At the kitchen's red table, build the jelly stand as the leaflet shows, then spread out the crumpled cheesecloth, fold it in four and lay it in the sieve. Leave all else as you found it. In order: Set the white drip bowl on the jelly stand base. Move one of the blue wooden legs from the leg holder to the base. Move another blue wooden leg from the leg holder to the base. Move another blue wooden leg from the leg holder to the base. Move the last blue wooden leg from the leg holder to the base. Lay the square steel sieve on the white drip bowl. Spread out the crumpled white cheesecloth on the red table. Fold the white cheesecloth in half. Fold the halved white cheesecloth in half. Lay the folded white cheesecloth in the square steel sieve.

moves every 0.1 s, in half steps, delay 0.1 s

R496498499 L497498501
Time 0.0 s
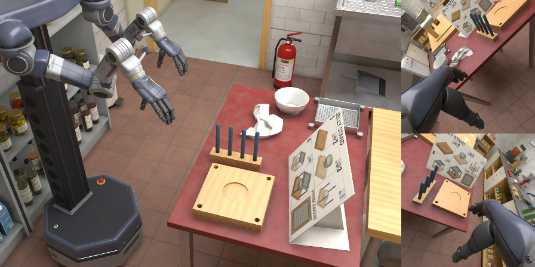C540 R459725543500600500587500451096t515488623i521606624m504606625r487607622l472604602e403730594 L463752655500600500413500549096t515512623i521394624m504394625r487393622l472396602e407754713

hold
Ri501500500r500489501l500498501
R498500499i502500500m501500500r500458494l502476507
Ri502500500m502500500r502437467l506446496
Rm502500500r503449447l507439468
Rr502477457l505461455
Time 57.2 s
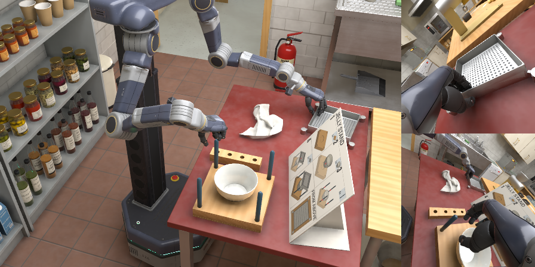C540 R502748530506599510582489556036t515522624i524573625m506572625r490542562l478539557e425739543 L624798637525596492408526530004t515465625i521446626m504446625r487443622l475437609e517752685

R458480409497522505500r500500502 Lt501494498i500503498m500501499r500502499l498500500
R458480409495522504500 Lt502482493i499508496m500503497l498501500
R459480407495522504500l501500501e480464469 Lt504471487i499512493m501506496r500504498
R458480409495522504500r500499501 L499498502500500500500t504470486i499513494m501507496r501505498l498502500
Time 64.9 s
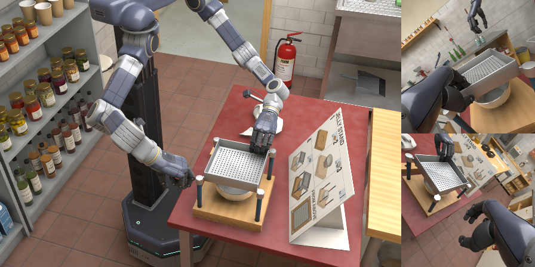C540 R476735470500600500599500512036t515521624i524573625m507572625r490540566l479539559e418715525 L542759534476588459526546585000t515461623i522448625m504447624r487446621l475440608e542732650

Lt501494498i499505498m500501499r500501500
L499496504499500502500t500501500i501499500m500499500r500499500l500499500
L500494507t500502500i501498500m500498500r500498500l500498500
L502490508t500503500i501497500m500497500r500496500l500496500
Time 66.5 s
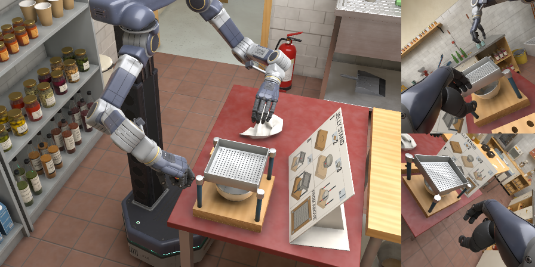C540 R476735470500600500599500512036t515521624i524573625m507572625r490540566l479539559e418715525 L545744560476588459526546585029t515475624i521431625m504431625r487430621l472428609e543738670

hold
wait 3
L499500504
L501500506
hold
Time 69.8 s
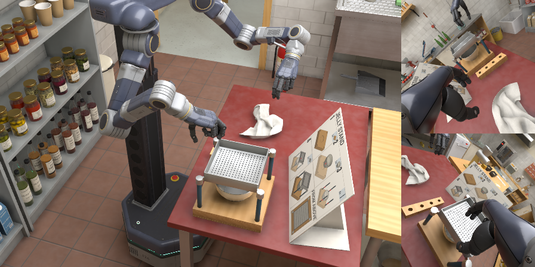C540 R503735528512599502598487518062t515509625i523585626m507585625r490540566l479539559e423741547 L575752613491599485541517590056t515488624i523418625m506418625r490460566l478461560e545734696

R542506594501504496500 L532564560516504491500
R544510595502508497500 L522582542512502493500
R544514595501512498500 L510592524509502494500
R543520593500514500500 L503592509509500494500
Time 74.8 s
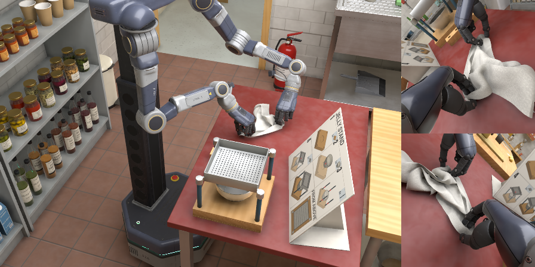C540 R541799605500600500595500470012t515531625i524558626m507557626r490540566l479539559e449754571 L582799626500600500544500590013t516472625i524444626m506443626r490460566l478461560e537741694

Rt500505500i500494500m500494500 Lt499491499i500507499m500506500
R496504499t500505500i500493500m500494500 Lt499491499i500506499m500506500
Rt500505500i500493499m500494500 Lt500492499m500506500
Rt500506499m499499499 Lt500493499i500503499m500500499
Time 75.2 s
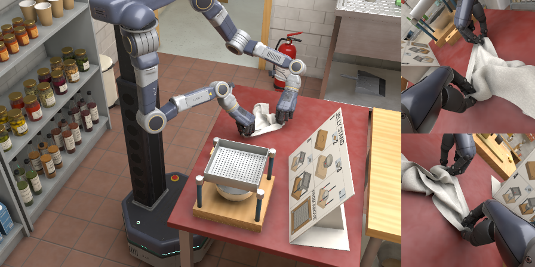C540 R542799605500600499595500470000t515537625i524551626m507552626r490540566l479539559e449754571 L582799625500600499544501590000t515464625i524451625m506449626r490460566l478461560e537741694

Rt500507500 Lt500493499
Rt500508499 Lm500499500
R496500499t501504498m500497499 L499502502t500493499
R498488499t501508497i498495498m500494498r500500499l500500499 L498488499t501493499
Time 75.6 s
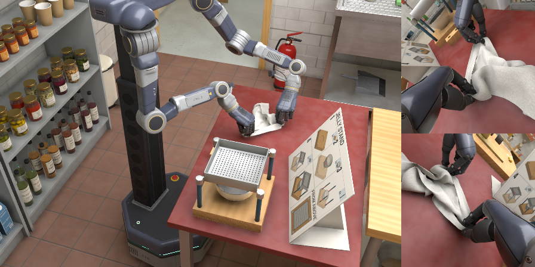C540 R541799605500600499595500470000t514539626i525550626m506553626r490540566l479539559e449754571 L582799626500600499544500590000t514461625i525451625m507448625r490460566l478461560e537741694

R499468497t502513495i497493497m500492497r500500497l500500497 L498468499t501493499
R498448499t502515495i497493497m499493497 L498448499t501495499i498502500m500503499
R494440501r500500497 L497438501t501491497i498504499m499505498r500500498l501500498
R494446501r500500497l501501498 L496446502t502486495i497507498m499507497r500500497
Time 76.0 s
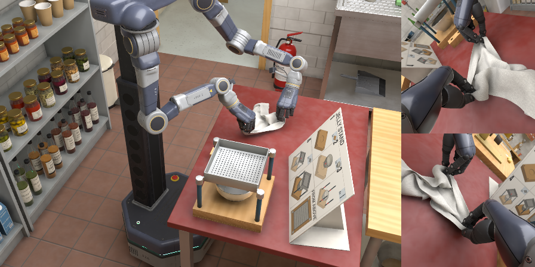C540 R541791605500600500595500470000t514539625i524549625m506551626r490540563l479539557e451753569 L582792625500600500544500590000t514460625i525450626m507448626r490460566l478461560e538740696

R497460501l501501498 L497460501i498507497l501500497e513488509
R498478499r500500497l501501498 L498478499m499507497r500500497
Rr500501497l500500498 Lt502485495r500500497l501500497
Rl500500498 Lr500500497
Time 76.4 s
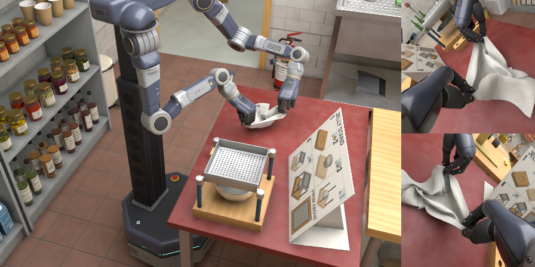C540 R541784605500600499595500470000t514539625i524549625m506551626r490540560l479540555e454753568 L582785626500600500544500590000t514460625i524452625m506449626r490460563l479461557e539738697

R497500501r500501497l500500498 Lr500500497l500500498
Rl500501498 Lr500500497l500500498
Rr500501498 Ll500500498
Rr500501499l500501499 Lr500499498l500499498
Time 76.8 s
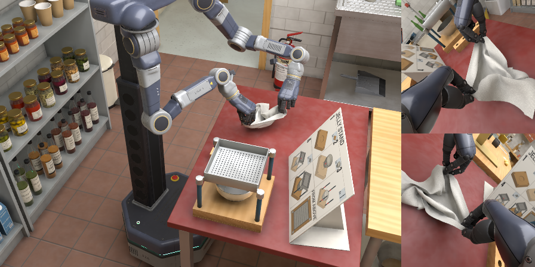C540 R541784605500600499595500470000t514539625i524549625m506551626r490541557l478541552e454753568 L582785626500600500544500590000t513460625i524453625m505449626r491460559l479461553e539738697

R497498501r500502499 L496498502
R493488503501494498500e497500493 L489486509500498500500r499499499l500499499
R489474505501486496500 L479474517497494501500r499499499l500499499
R484458509502478494500 L468458529494488501500
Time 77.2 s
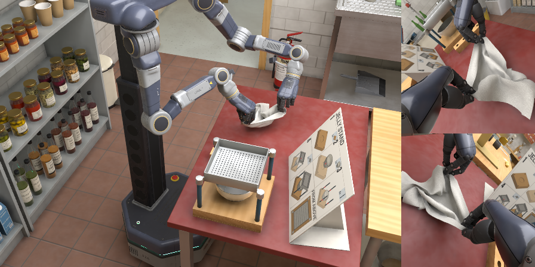C540 R541782605501600500597499475000t514539625i524549625m506551626r490543556l478542551e453753567 L580782628499600499542501591000t513460625i524453625m505449626r490459557l479459552e537740699

R480446515503472492500 L459446539492486502500r500499499l500499499
R477438516502468489500e481498489 L452438545491484503500r500498499
R478436514502466489500e490494476 L450436545491484503500
R478436514502466489500e500490468 L450436545491484503500
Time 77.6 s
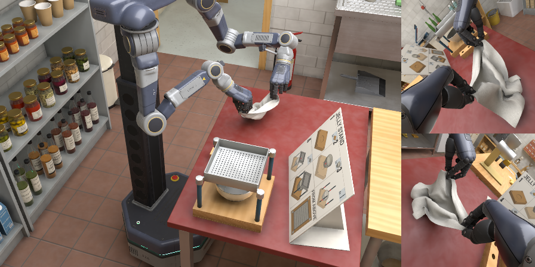C540 R537769609508600503600492498000t514539625i524549625m506551626r490543556l478542551e449753565 L571769637499600491531509595000t513460625i524453625m505449626r490457556l478458551e523745704

R477436516502466489500 L451436547491484503500
R477436516502466489500 L451434547491484503500
R479436517502464489500 L448434547491484503500e453508509
R480434515504466491500 L448434547491484503500e457502517
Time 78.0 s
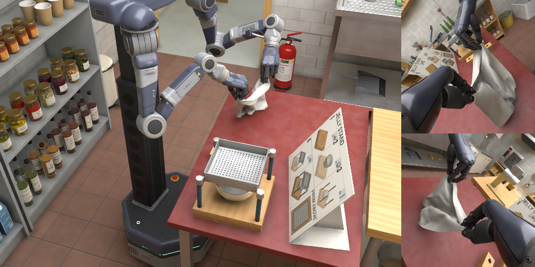C540 R533756612514599506597485521000t514539625i524549625m506551626r490543556l478542551e450751560 L562756645499599484520516597000t513460625i524453625m505449626r490457556l478458551e513749704

R477434516504466491500 L450434548491484503500e462504510
R477436516502466489500 L450436548491484503500e467506499
R480436515502466489500 L450436545489484505500e473504501
R480436515504464491500 L450436545489484505500
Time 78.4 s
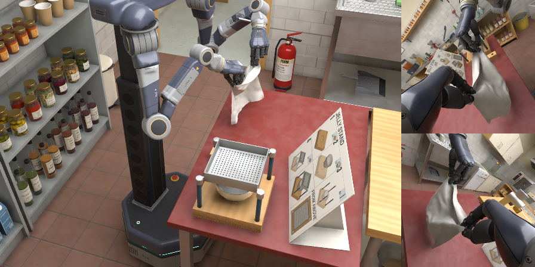C540 R529740616520597513585476547000t514539625i524549625m506551626r490543556l478542551e458745549 L550740657501597475505524597000t513460625i524453625m505450626r490457556l478458551e502750706

R480440515504466491500 L452440545492486504500e482494516
R488464511503468492500 L464462538495494504500e481488528
R494488508501472496500 L480486525e486490527
R498498503499484497500 L493498510499502502500e495496514
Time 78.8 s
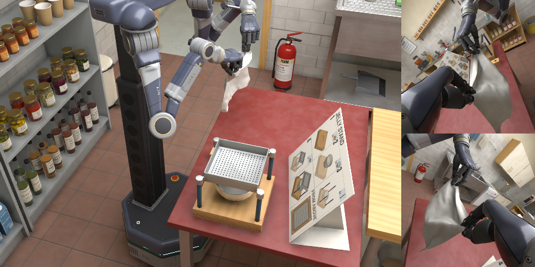C540 R526732619521596520570471566000t514539625i524549625m506551626r490543556l478542551e462740543 L542732665501596471499529596000t513460625i524453625m505450626r490457556l478458551e498749709

L497500501499502502500
hold
R498500499502500501500
L497498501
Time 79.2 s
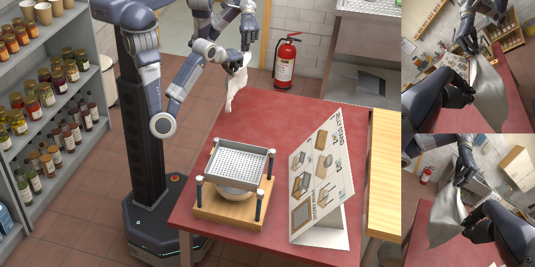C540 R526732619521596520568471568000t514539625i524549625m506551626r490543556l478542551e462739543 L542732665500596471499529596000t513460625i524453625m505450626r490457556l478458551e498749710

hold
hold
R497500501
R497502501
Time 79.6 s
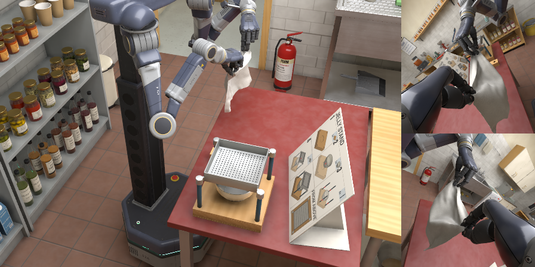C540 R526732619521596521568471568000t514539625i524549625m506551626r490543556l478542551e462739543 L542732665500596471499529596000t513460625i524453625m505450626r490457556l478458551e498749710

R496502502
hold
hold
hold
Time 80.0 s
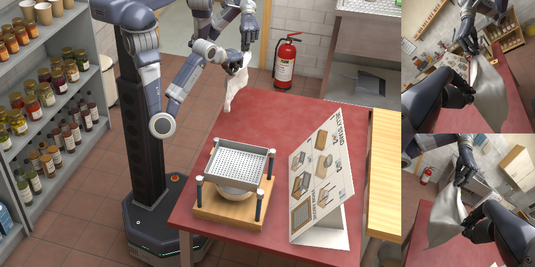C540 R526732619520596521568471567000t514539625i524549625m506551626r490543556l478542551e462740543 L542732665500596471499529596000t513460625i524453625m505450626r490457556l478458551e498749710

hold
hold
hold
hold
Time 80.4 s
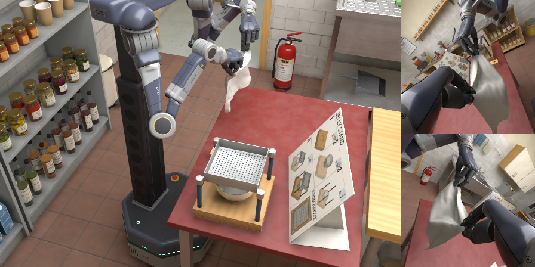C540 R526732619521596521568471567000t514539625i524549625m506551626r490543556l478542551e462740543 L542732665500596471499529596000t513460625i524453625m505450626r490457556l478458551e498749710

hold
hold
hold
hold
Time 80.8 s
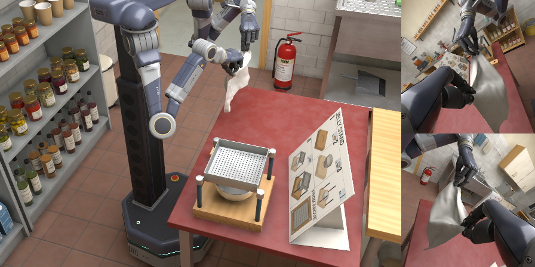C540 R526732619521596521568471567000t514539625i524549625m506551626r490543556l478542551e462740543 L542732665500596471499529596000t513460625i524453625m505450626r490457556l478458551e498749710

hold
hold
hold
hold
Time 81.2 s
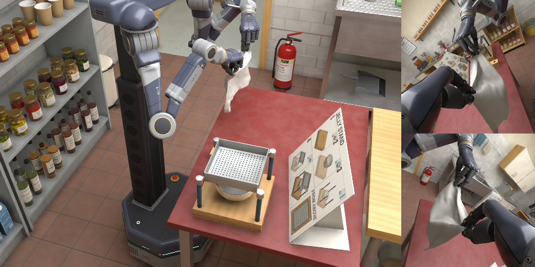C540 R526732619521596521568471567000t514539625i524549625m506551626r490543556l478542551e462740543 L542732665500596471499529596000t513460625i524453625m505450626r490457556l478458551e498749710

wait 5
R502514497497498501500 L503514499503508499500
R509532494497496501500 L508532498503514499500e499500502
R518550491496494502500 L517552497506518499500e497502498
R531562487495494504500 L526564494507518497500e502502494
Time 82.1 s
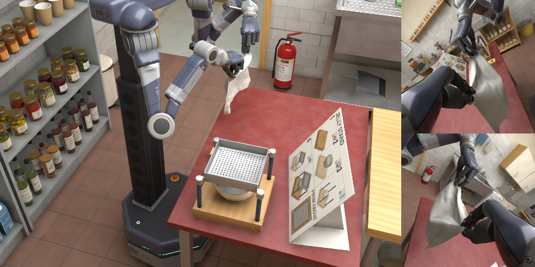C540 R528737619520596519567472569000t514539625i524549625m506551626r490543556l478542551e459741544 L544737664498596473506528596000t513460625i524453625m505450626r490457556l478458551e498749710

R546570483494496505500 L543570486508512498500
R560572480494498505500 L557570481508506498500
R568570479494498505500 L565570476509502497500
R569568477494500505500e536484493 L567570476509500497500
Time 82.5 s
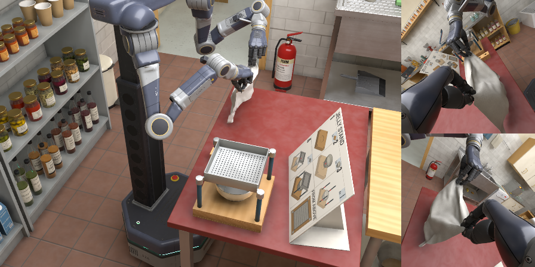C540 R539753615515598515566479572000t514539625i524549625m506551626r490543556l478542551e461740544 L555753661496598479515522596000t513460625i524453625m505450626r490457556l478458551e502749710

R566568477492500504500 L567568476509500497500
R566568477492500504500 L567568476509498497500
R568568479494502505500 L567568476509498497500
R569568477494502505500 L567566476509500497500e556482507
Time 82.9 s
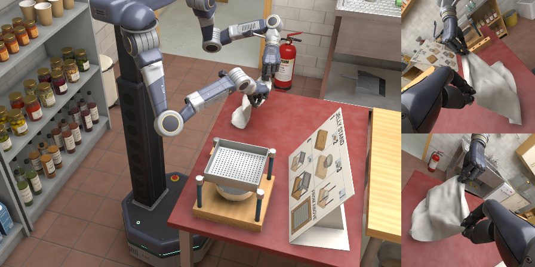C540 R555768609510599510566486574000t514539625i524549625m506551626r490543556l478542551e471737544 L570769656497599486515514598000t513460625i524453625m505450626r490457556l478458551e513746711

R569568477492500504500 L570566475508498496500e559480502
R571566478493500503500 L570564475508498496500e561480493
R571556478493500500500 L571556474506498492500e561480486
R572546476492500494500 L574544473505498486500
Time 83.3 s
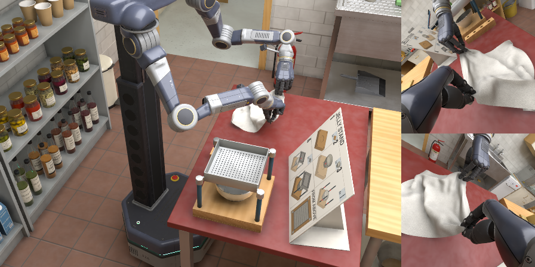C540 R570784604505600505567493574000t514539625i524549625m506551626r490543556l478542551e484732549 L586784651498600493515507599000t513460625i524453625m505450626r490457556l478458551e526741710

R572532476491502489500 L574530473501498481500
R572520476490502483500 L572518472499498477500
R573512475489500480500 L572512472497498476500
R572512476490500479500 L573510475495498475500
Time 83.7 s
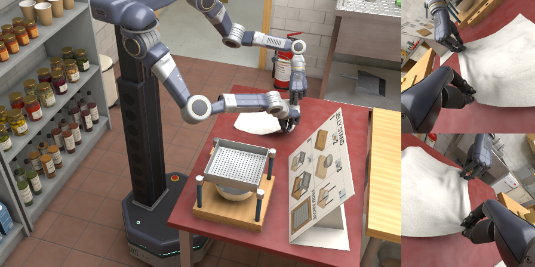C540 R587791599513599497567493574000t514539625i524549625m506551626r490543556l478542551e494729556 L602791645511599494516504599000t513460625i524453625m505449626r490457556l478458551e536738705

R564518481491502482500 L565516476496498481500
R552524484493502486500 L552522480499498484500
R534526489 L535524485
R516524494 L520522492498500496500
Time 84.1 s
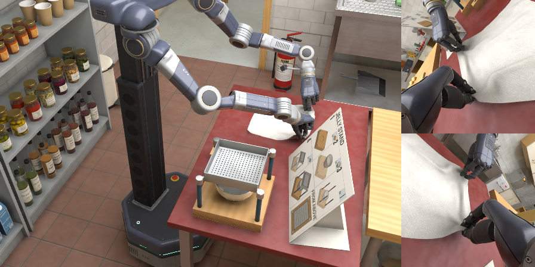C540 R601796594524597492566490574000t514539625i524549625m506551626r490543556l478542551e501725566 L616796641524597493516504599000t513460625i524453625m505449626r490457556l478458551e542736699

R504512498 L505512496
hold
hold
hold
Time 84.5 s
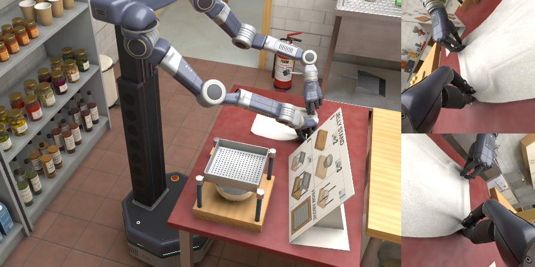C540 R603799594525597492566489574000t514539625i524549625m506551626r490543556l478542551e503725569 L618799640524597492516504599000t513460625i524453625m505450626r490457556l478458551e543735697

R496498499 L498498499
hold
R496498499t502511496i499496498m500496497r499500501 L499498502t503488496i499502499m501503498l500500501
R493500495t502498499i501508501m501508500r500498503l501499503 L498502503t502502499i501490502m501491500r500502503l501502502
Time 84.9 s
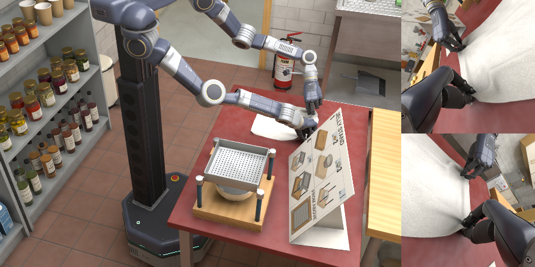C540 R603799594525597492566489574000t514539625i524549625m506551626r490543556l478542551e503725570 L618799640524597492516504599000t513460625i524453625m505449626r490457556l478458551e543735697

R493502493t501484500i501522502m501519500r500499505l501498507 L499502504t502517500i501477502m501478501r500501505l501503505
R493502493t501478500i501522500m500522500r500498505l500498505 L499502504t502522499i500475501m500476500r500502506l501502507
R495504494t500479500i500522499m500518500r500499504 L499506504t501521499i500477498l500501506
R496504492t501483500i499512499r500500502l500500502 L502506504t500511499i499482497r500500502l500500503
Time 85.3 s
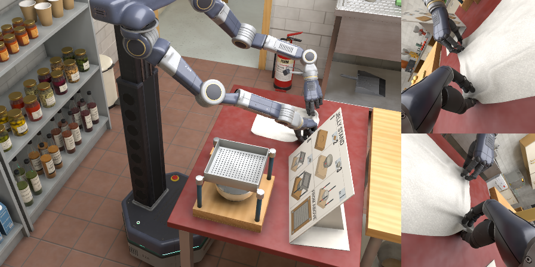C540 R603799593525596492566489574028t514527624i525569626m507570625r490541561l478540557e503724570 L619799641524597492516505599030t515476625i524436626m507428626r490459562l479461557e544735697

R495504489t501486500i499505500r500500502 L502504504t500505500i499483497r500500502l500500502
R493504488t502487500r500500502 L501502506501500498500t500505501i500494500r500500502
R491506489r500500502l500500501 L500502507i500501502r500500502
R491506492t502491501r500500502 L500502507t500505501i501505502r500500502
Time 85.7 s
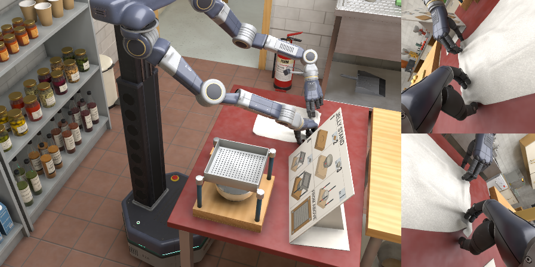C540 R603799591525596492566489574045t515516623i524577625m507577625r490541564l478540558e503724569 L619799642525597492515504599045t515481624i523418624m506424625r490459564l479461560e544735697

R491506492 L500502507t500505501i500504501
R492506490l501499501 L500504507
R491506489t501494501 L500504507t501505501
R491506489t501494502 L500504507
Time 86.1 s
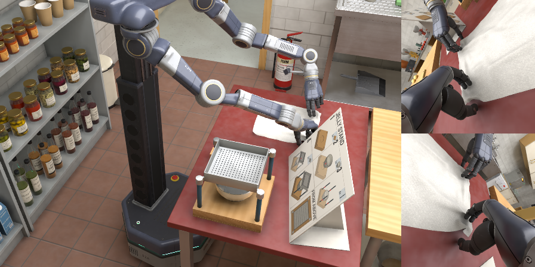C540 R603799590525596492566489574046t515516623i524577625m507577625r490541566l478539559e503724569 L620799643525596492516504599043t514482624i524423625m506424625r490459566l479461560e544734697

R492498490 L501494506e507492507
R493480493 L499476504t501505500
R491462499502506501500t500497500e484500460 L496458502499494502500t500500499
R484450506503516502500t499504500e479498449 L486450503498482503500t500497499
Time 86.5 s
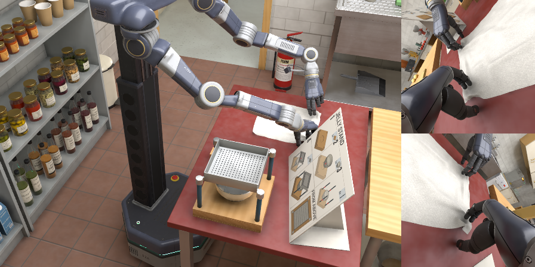C540 R602797589524597491566490574051t516511625i524577625m507577625r490541566l479539560e501725566 L621797645525597492515504599048t515486625i523423625m506424625r490459566l479461560e544733699

R474458509505524503500t499506499 L479460505498472506500
R469478513507530505500t499506499 L476478508498468506500t500498500
R471492514507536505500 L477492509497466508500
R473498515508536506500 L480498508497464508500
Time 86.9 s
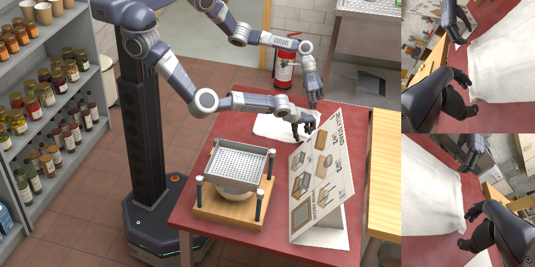C540 R597790591520598490580490559045t515517624i524577625m507577625r490541566l479539560e495726554 L617789646522597496494506600045t515483624i523423625m506424625r490459566l479461560e535738705

R475500515508536506500 L480500508497462508500
R474498514507538507500 L477498509497462508500
R472496512507536507500 L477496509498464506500
R473496511507536505500 L477498509498464506500
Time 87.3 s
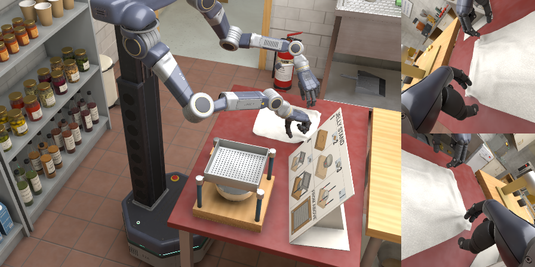C540 R592789594513599491593491534044t515517624i524577625m507577625r490541566l479539560e491731555 L612789649517599499465507593045t515483624i523423625m506424625r490459566l479461560e526744705

R472498512507536505500 L478498507497464508500
R472498512507536505500 L478498507497464508500e468516493
R475498512507536505500 L479498510499464509500
R475498512507536507500e500508517 L479498510499464509500
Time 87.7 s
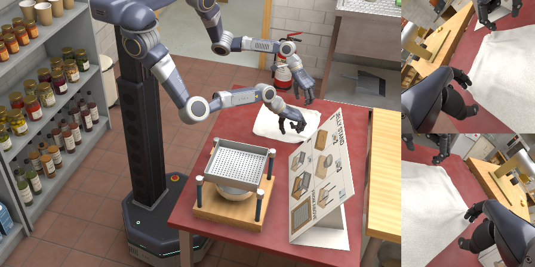C540 R586789597507600494600493507044t515517624i524577625m507577625r490541566l479539560e488736559 L608789650511599501441506580045t515483624i523423625m506424625r490459566l479461560e517748703

R472500512507536507500e501506516 L477498509498464506500
R472500512507536505500 L477498509498464506500
R476506510505530503500 L477498509497464508500
R481516506504522505500 L479498510499462509500
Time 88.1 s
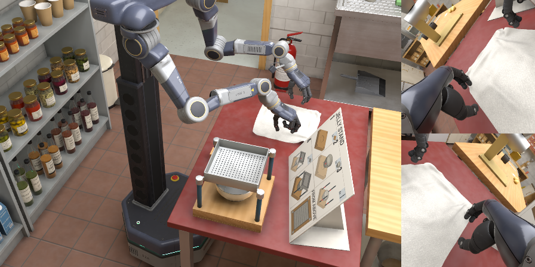C540 R581789600502600498598498480044t515517624i524577625m507577625r490541566l479539560e487738562 L603789653505600501421504561045t515483624i523423625m506424625r490459566l479461560e509752697

R489518502502514504500 L481506506500468507500
R494508501 L485516504499478504500
L491516503499488502500
L494508501
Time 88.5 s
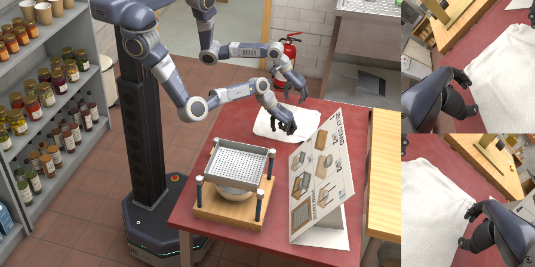C540 R579792600500600500596500472044t515517624i524577625m507577625r490541566l479539560e487738564 L600792654500600500409500542045t515483624i523423625m506424625r490459566l479461560e505754693

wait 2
L496498499500500500500
hold
R498498499
L498500499
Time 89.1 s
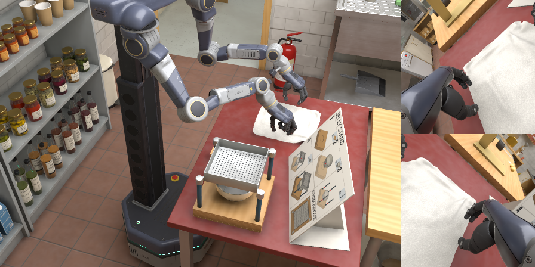C540 R579792600500600499596500472044t515517624i524577625m507577625r490541566l479539560e487738564 L600792654500600500409500542045t515483624i523423625m506424625r490459566l479461560e504754693

hold
hold
hold
R504518498t500504500i500495500m500495500 L498518496t500495500i500504500m500505500
R508536496 L497536493
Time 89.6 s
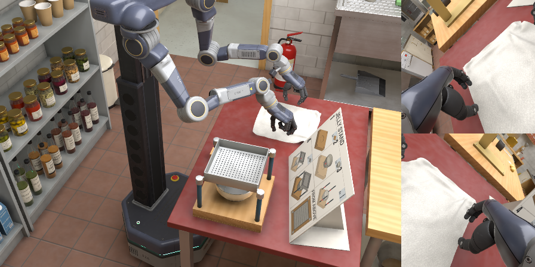C540 R579792600500600499596500472044t515517624i524576625m507576625r490541566l479539560e488738564 L600793654500600500409500542044t515483624i523424625m506424625r490459566l479461560e504754692

R507536497500502500500t500504500i500495500m500495500 L497538493500502500500i500504500m500505500
R504528498t500504500i500495500m500495500 L498528496t500496500i500504500m500505500
R500514500i500495500m500495500 L497514498t500496500i500504500m500505500
Rt500504500i500495500m500495500 Li500504500m500505500
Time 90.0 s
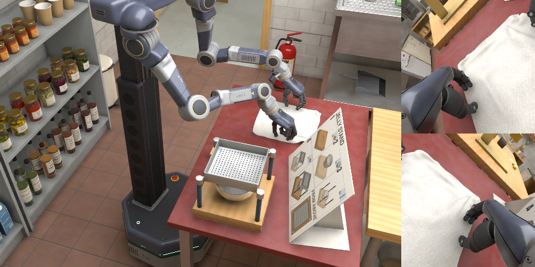C540 R581799600500600499596500471032t515522624i524569625m506569625r490541566l479539560e489738566 L600799653500600500409500542033t515478624i523429625m506431625r490459566l479461560e504754692

Rt500504500i500495500m500495500 Lt500496500i500504500m500505500
R498504499t500504500i500495500m500495500 Lt500496500i500504500m500505500
Rt500504500i500495500m500495500 Lt500495500i500504500m500505500
Rt500504500i500495500m500495500 Lt500494500i500504500m500505500
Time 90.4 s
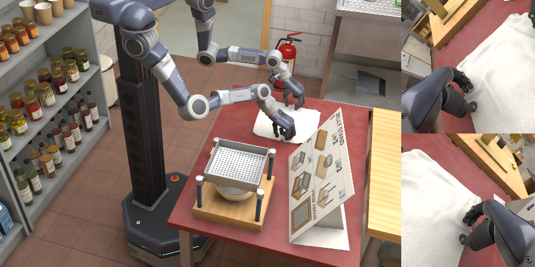C540 R581799600500600499596500471022t515526624i524564626m507563625r490541566l479539560e489738566 L600799653500600500409500542026t515476625i523434625m506437625r490459566l479461560e504754692

Rt500505500i500494500m500495500 Li500504500m500505500
Rt500505500i500494500m500495500 Lt500493499i500504500m500505500
Rt500505500i500494500m500495500 Lt501492499i500504500m500505500
Rt500505500i500494500m500495500 Lt501492499i500504500m500505500
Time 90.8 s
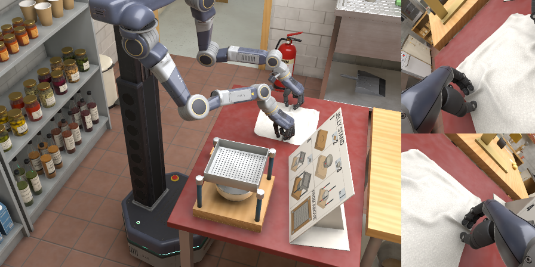C540 R581799600500600499596500471011t515531624i524557626m507557625r490541566l479539560e489738566 L599799653500600500409500542019t514475625i523439625m506443625r490459566l479461560e504754692

Rt500505500i500494500m500495500 Lt501493500i500505500m500505500
Rt500505500i500494499m500495500 Lt500493500i500505500m500505500
Rt500506500i500494499m500495500 Lt500493500i500505500m500505500
Rt500507500m500495500 Lt500491499i500505500m500505500
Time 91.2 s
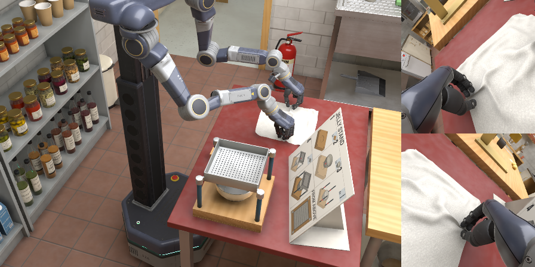C540 R581799600500600500596500471002t515535625i524551626m507552626r490541566l479539560e489738566 L600799653500600500409500542010t515471625i523444625m506448625r490459566l479461560e504754692

Rt500508499i499497499 Lt500490499i500505500
R498504499t500507499i499498499m499497499 L500506500t501489499i500505500
R497496501t501511497i499497499m499495498r500500499l500501499 L498498499t501490499i500505499
R497484501t501516495i498495498m499493496r500500497l500500497 L498486499t501488499
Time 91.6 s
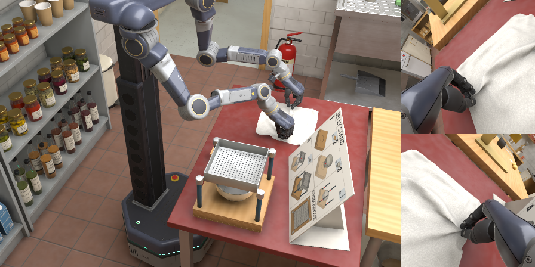C540 R581799600500600499596500471000t514536626i524547625m506549626r490541566l479539560e489738566 L599799653500600500409500542001t515467626i524450626m507452626r490459566l479461560e504754692

R497470501t502517494i498495498m499492496l501500497 L497470498t501491497m499503498
R497460501r500500497l501500497 L497460498t501487496i498505498m499506497r500500499l500500498
R494464501r500500497l501501497e507490490 L496464499t501484494i498507497m499508495r500500497l501500497
R497474501 L496474499t501483495m499508496
